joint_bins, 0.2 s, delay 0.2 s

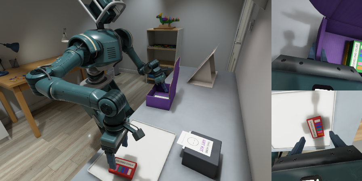R joints 62 76 -64 79 -96 88 -2, 437 -535 862, 0 0 -100, 7 -100 0, 82. L joints 24 20 -43 117 11 -100 48, 452 106 805, 50 0 -87, 1 -100 0, 9. Torso joints 346. Base. Camera 640 -808 1278, -38 80 -46, 91 41 -3

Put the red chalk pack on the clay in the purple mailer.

121 123 126 120 127 118 126 191 128 128 128 128 128 128 128 0 128 128 128 128
